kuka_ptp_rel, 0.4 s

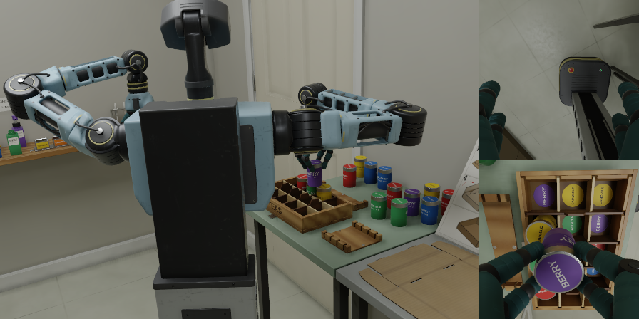R joints 70 75 -63 125 -91 98 109, 386 -288 160, 1 0 -100, -50 87 -1, 27, tips 18 -22 130, 19 22 131, -19 21 131, -19 -22 131. L joints 139 63 -111 125 -59 98 -30, 346 222 293, 0 0 -100, 0 -100 0, 112, tips 19 66 131, 19 -66 131, -19 -66 131, -19 66 131. Torso joints 667. Base. Camera -1002 -151 649, 95 6 -31, 5 -100 -7

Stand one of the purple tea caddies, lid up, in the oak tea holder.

R: PTP_REL {A1 -3.70, A2 -4.44, A3 -2.99, A4 8.35, A5 -5.05, A6 -2.31, A7 12.08}
R: GRIP(12.3)
L: PTP_REL {A1 -0.02, A2 -0.06, A3 0.00, A4 -0.03, A5 0.01, A6 -0.02, A7 0.02}
